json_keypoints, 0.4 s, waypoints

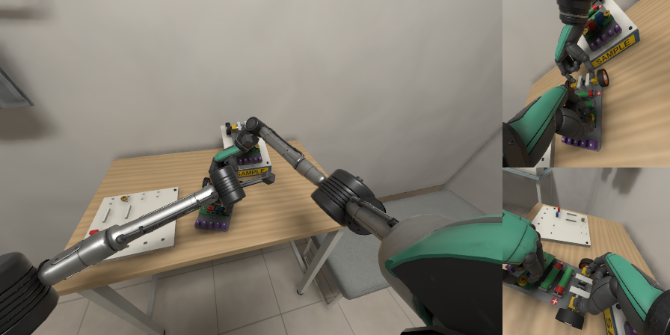R 582 -150 901, -29 17 -94, 51 86 0, 36, tips 16 11 125, 15 82 125, 6 43 75, -10 40 66, -21 39 59. L 463 -123 902, 0 -1 -100, -100 3 0, 6, tips 15 -32 124, 16 -62 126, 6 -43 74, -10 -40 66, -21 -39 59. Base. Head -24 34. Camera 118 -37 1346, 70 -33 -63, -41 -91 3
{"right": {"points": [616.3, -170.6, 1014.4, 567.2, -174.1, 901.4, 596.0, -125.6, 901.4], "thumb": [16.2, 11.5, 124.5], "index": [15.1, 82.4, 125.0], "middle": [6.3, 43.3, 74.7], "ring": [-9.9, 40.0, 66.4], "little": [-20.9, 39.3, 59.2]}, "left": {"points": [463.2, -121.9, 1021.8, 450.1, -123.0, 901.8, 476.2, -123.8, 901.8], "thumb": [14.9, -31.7, 124.5], "index": [15.6, -62.2, 125.7], "middle": [6.0, -43.3, 74.0], "ring": [-9.6, -40.2, 65.9], "little": [-21.5, -38.7, 59.2]}, "base": [0.0, 0.0, 0.000], "head": [-0.419, 0.602]}

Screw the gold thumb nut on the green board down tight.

{"right": {"points": [615.4, -171.6, 1005.1, 566.9, -173.6, 892.0, 595.0, -126.3, 892.5], "thumb": [11.9, 12.8, 124.9], "index": [15.0, 82.0, 125.0], "middle": [6.3, 43.3, 74.8], "ring": [-10.1, 41.0, 66.0], "little": [-20.6, 39.3, 59.0]}, "left": {"points": [464.2, -121.8, 1020.4, 457.1, -115.0, 900.3, 471.2, -129.2, 900.4], "thumb": [15.9, -43.7, 120.5], "index": [17.6, -48.2, 120.7], "middle": [6.0, -43.5, 68.8], "ring": [-10.1, -40.3, 60.8], "little": [-20.4, -40.0, 55.8]}, "base": [-0.1, 0.3, 0.000], "head": [-0.417, 0.601]}
